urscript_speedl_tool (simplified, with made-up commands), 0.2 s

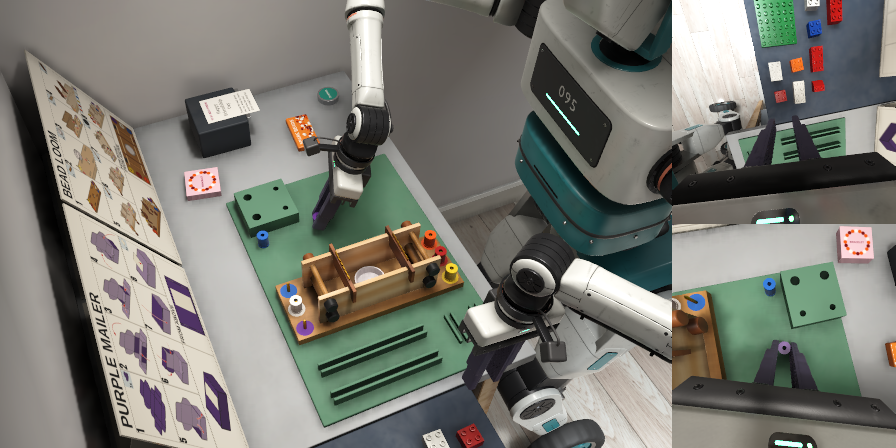R -32 1082 895, -34 94 -1, -4 0 100, 20. L 215 957 492, -13 99 -5, -91 -14 -38, 31. Base. Camera 1114, 0 78 63, 100 0 0

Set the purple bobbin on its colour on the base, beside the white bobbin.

right: speedl(in_tool([0.021, 0.000, -0.059, 0.00, 0.00, 0.00]), a=5)
right: rq_move(237)
left: speedl(in_tool([0.000, 0.000, 0.000, 0.00, 0.00, 0.00]), a=5)
left: rq_move(194)
set_base([0.000, 0.000, 0.00])
